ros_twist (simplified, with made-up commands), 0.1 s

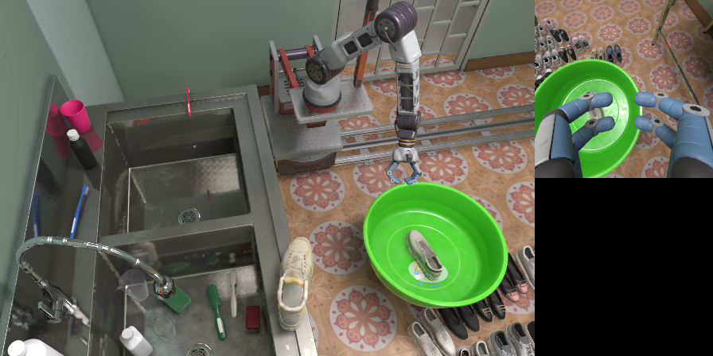R 814 202 758, 60 -14 -79, -24 -97 0, 26, tips 19 -21 130, 18 21 130, -18 21 131, -18 -21 131. Base. Camera 1707 -460 2147, -59 8 -80, 17 99 -2

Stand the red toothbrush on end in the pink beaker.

twist: {linear: {x: -0.034, y: -0.127, z: 0.197}, angular: {x: 0.03, y: 0.05, z: -0.26}}
gripper: {position: 0.026}
thumb: {thumb_x: 0.000, thumb_y: 0.000, thumb_z: 0.000}
index: {index_x: 0.000, index_y: 0.000, index_z: 0.000}
middle: {middle_x: 0.000, middle_y: 0.000, middle_z: 0.000}
ring: {ring_x: 0.000, ring_y: 0.000, ring_z: 0.000}
cmd_vel: {linear: {x: 0.000, y: 0.000}, angular: {z: 0.00}}
